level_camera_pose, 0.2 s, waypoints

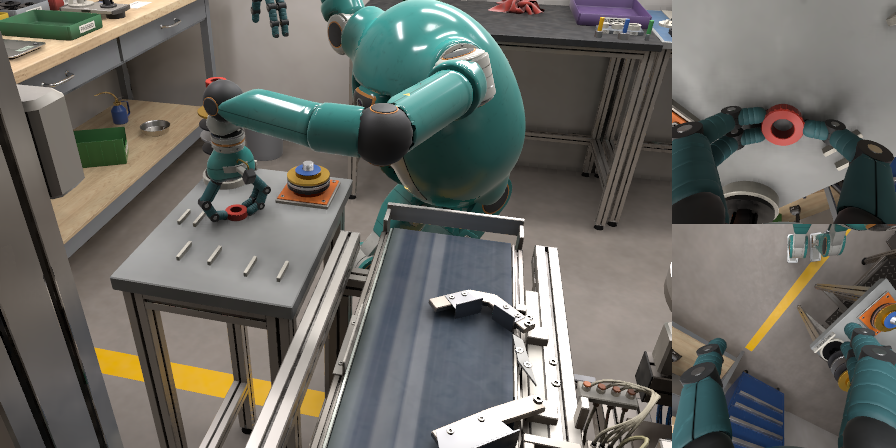R -156 325 1378, 0 100 0, 47 0 -88, 126, tips 0 -75 146, 12 74 147, -12 74 147. L -192 595 974, 0 100 0, -84 0 -55, 34, tips 0 26 129, 12 -25 130, -12 -25 130. Base. Camera 597, 0 53 85, 100 0 0
R461581594500600500547500412126t500500500i500500500m500500500 L452649494500600500416500445034t500500500i500500500m500500500 B500500500

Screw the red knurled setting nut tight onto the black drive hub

L452649494500600500416500445020t500486494i500512495m500512495
